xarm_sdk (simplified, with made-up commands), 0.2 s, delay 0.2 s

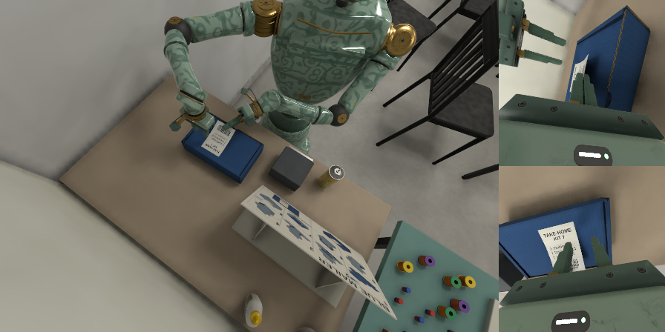R 484 -397 141, 0 0 -100, -37 -93 0, 36. L 427 -313 108, 57 -76 -32, -35 13 -93, 0. Base. Camera 874 -194 897, -36 0 -93, -17 98 7
right.set_servo_cartesian([483.8, -396.5, 141.5, 179.9, 0.2, -21.9])
right.set_gripper_position(279)
left.set_servo_cartesian([427.1, -313.1, 107.5, -109.0, -11.0, -139.3])
left.set_gripper_position(2)
base.move(0.0, 0.0, 0.0)

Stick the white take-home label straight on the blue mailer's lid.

right.set_servo_cartesian([503.9, -346.8, 92.2, 180.2, -0.2, -21.9])
left.set_servo_cartesian([426.9, -313.2, 107.8, -109.0, -11.0, -139.4])
left.set_gripper_position(0)
base.move(0.1, 0.0, 0.0)
